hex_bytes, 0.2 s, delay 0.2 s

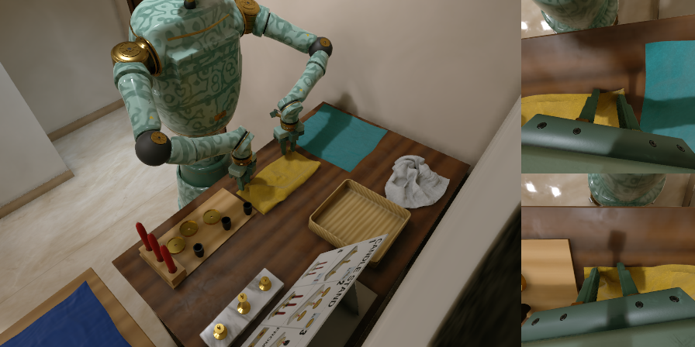R -79 879 800, 0 100 1, 48 -1 88, 32. L 90 878 978, 0 100 1, 88 -1 47, 32. Base. Camera 897, -2 72 69, 100 2 0

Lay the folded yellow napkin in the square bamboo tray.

7FF7FA747800800800B467FE80074A800800800B63800800800
